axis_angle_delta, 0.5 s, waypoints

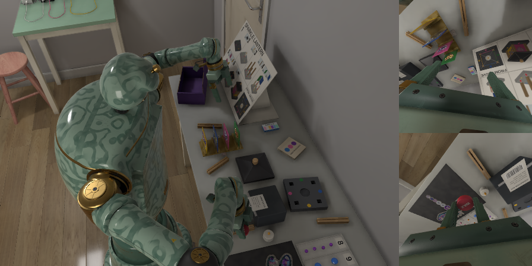R 437 -137 937, 26 -5 -97, 17 98 0, 36. L 320 464 1000, 29 -10 -95, 32 95 -1, 110. Base. Camera 410 -686 1986, -12 67 -73, 99 13 -4

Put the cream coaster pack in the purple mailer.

right position: 0.0 0.0 0.0; gripper: 3.2
left position: 16.7 -5.8 -5.9; rotation: -0.07 -0.16 -0.99 9.7
